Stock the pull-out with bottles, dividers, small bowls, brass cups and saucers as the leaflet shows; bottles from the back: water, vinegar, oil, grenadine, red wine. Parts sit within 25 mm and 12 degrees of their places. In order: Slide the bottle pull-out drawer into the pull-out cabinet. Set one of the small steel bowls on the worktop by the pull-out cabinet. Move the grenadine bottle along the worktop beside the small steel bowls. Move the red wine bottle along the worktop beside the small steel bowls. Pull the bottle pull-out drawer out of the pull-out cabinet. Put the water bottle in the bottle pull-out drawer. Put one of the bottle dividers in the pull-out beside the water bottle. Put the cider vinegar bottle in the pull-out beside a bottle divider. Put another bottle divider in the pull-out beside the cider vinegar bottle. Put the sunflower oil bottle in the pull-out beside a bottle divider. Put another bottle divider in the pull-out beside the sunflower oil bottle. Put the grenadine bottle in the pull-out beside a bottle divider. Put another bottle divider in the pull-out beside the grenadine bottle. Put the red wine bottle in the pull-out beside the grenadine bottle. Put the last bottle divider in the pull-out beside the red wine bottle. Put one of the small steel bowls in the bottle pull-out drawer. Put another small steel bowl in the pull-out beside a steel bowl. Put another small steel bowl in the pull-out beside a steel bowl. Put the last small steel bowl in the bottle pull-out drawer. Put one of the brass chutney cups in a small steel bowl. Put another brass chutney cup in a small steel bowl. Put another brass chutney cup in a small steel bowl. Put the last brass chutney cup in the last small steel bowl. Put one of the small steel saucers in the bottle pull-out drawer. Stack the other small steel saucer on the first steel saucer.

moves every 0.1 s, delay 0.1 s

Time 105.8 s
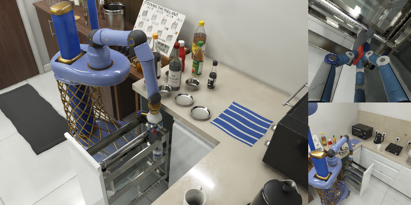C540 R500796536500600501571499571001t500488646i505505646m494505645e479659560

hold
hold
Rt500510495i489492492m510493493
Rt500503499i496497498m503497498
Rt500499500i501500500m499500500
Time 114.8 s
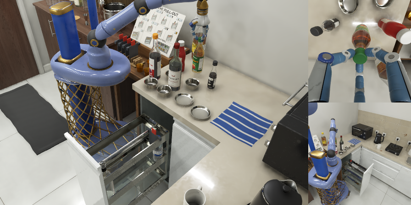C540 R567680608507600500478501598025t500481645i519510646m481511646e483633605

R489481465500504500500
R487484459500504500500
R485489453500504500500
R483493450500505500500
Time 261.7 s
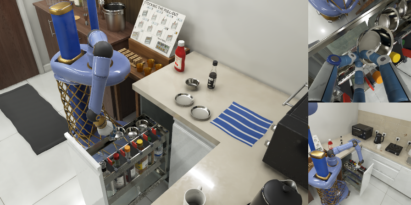C540 R438792518526593526594482471000t500494645i509505647m495501645e439660534

hold
hold
R501500500
R501504501
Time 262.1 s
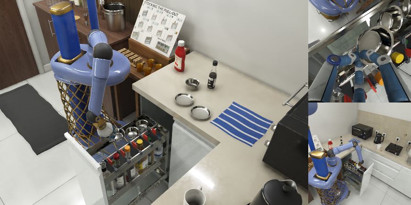C540 R438794518525593526594482471000t500493645i509504647m495501645e438662533

R502509503t501505498i484489489
R504517505
R506524506
R506525506
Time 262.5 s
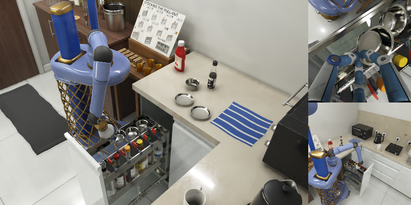C540 R440801520525593526594482471000t500493645i509504647m495501645e438668532

R506523505
R504518504t501504497m510503496
R503513503t501504497
Rt501504498
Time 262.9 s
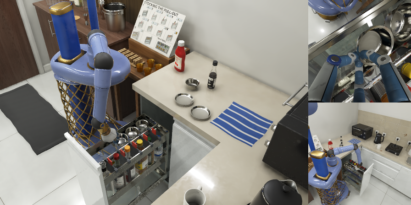C540 R442809522525593526594482471000t500493645i509504647m495501645e438674531

R500501500
hold
hold
Rt501502499i491494495m505501499
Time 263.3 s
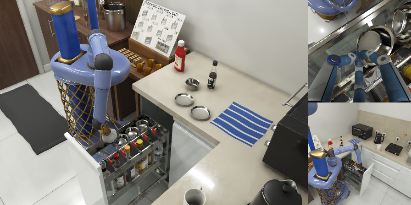C540 R442810522525593526594482471000t500493645i509504647m495501645e438676530

Rt500500499i499500500m500499500
Rt500499500i501500500m499501500
Rt500498500i501501500m499501500
Rt500498500i501501499m498502500
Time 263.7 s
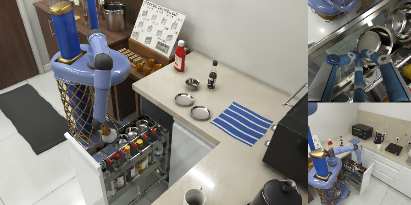C540 R442810522525593526594482471001t500492645i510505648m494501646e438675530

Rt500497500i502501499m498502499
Rt500494501i505503499m493505500
Rt500494501m493505501
Ri503502500m495504501
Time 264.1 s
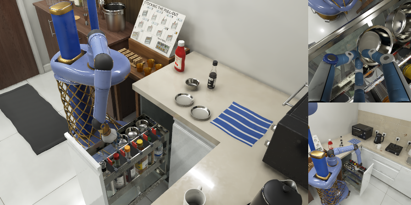C540 R442810522525593526594482471011t500486646i513507647m489505646e438675530

Ri501501500m497503501
Rt500499500
hold
hold
R499496500
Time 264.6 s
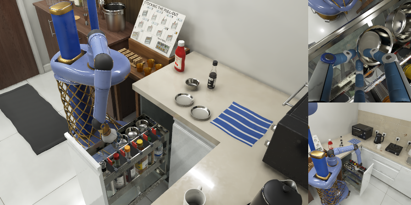C540 R442810522525593526594482471018t500483646i515509647m485508647e438675530

R499490499
R500481498e505483504
R503473499t500497501i502501500m497502500e507477506
R509466502t500493501i506503500m494504500e508469509
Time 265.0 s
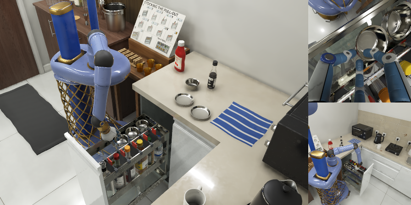C540 R442804521525593525594482471018t500483646i515509647m485508647e439671531

R515462505t500493500i505503500e514465514
R523460508
R530460511
R533460513
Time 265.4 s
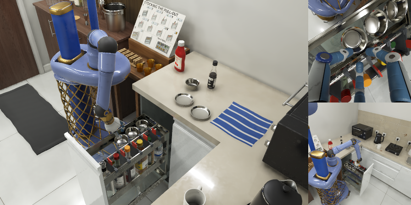C540 R450787524525593525594482471031t500476646i520511647m480512647e444656537

R533461513
R533461513
R533460513
R533461513
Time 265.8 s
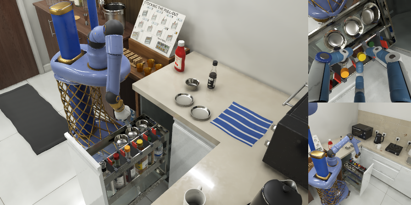C540 R464770529525593525594482471032t500476646i520512647m479512647e452641549

R533462514e512475532
R535465516e512478531
R537469518e509481530
R539473520e508484528
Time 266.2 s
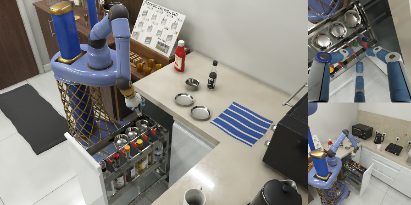C540 R480753536525593525594482471032t500476646i520512647m479512647e457629563

R540475522e507486528
R541475523e507488527
R541476524
R541478524
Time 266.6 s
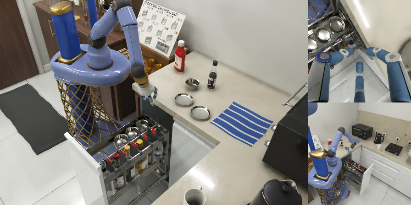C540 R500741547525593525594482471032t500476646i520512647m479512647e461621579

R542481525
R543483526
R543486526
R543488527
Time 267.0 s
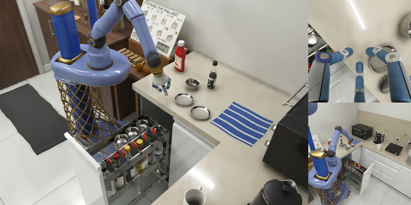C540 R519733558525594525594483471032t500476646i520512647m479512647e465620587

R543490528
R543491528
R542492527e516509517
R537495524
